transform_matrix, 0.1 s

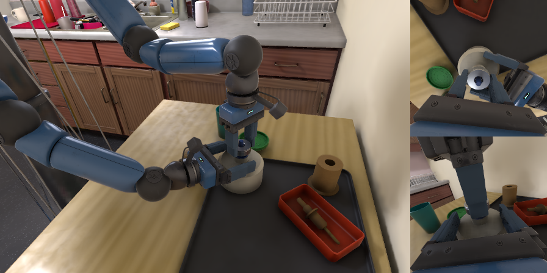R 646 91 91, 55 83 -10, 84 -55 0, 90. L 650 97 121, 1 0 -100, -42 -91 0, 47. Base. Camera 820 -355 512, -41 69 -60, 88 47 -6
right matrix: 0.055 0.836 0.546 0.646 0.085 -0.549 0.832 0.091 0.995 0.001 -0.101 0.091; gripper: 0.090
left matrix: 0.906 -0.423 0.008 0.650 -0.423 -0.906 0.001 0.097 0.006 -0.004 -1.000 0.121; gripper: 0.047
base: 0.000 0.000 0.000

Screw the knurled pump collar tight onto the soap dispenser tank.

right matrix: 0.077 0.835 0.544 0.644 0.118 -0.550 0.827 0.091 0.990 0.000 -0.141 0.075
left matrix: 0.906 -0.423 0.008 0.654 -0.423 -0.906 0.000 0.097 0.007 -0.003 -1.000 0.104; gripper: 0.035
